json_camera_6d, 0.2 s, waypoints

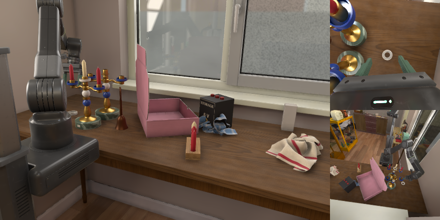R -513 -133 1510, -9 100 0, -97 -9 22, 77. Base. Camera 1373, 2 -95 -31
{"arm": {"position": [-0.513, -0.133, 1.510], "rotation": [-0.217, -0.016, -0.976, -0.972, -0.088, 0.217], "gripper": 0.077}, "base": [0.000, 0.000, 0.000]}

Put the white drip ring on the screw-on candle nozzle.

{"arm": {"position": [-0.521, -0.071, 1.530], "rotation": [0.065, 0.034, -0.997, -0.998, 0.004, -0.065], "gripper": 0.077}, "base": [0.000, 0.000, 0.000]}
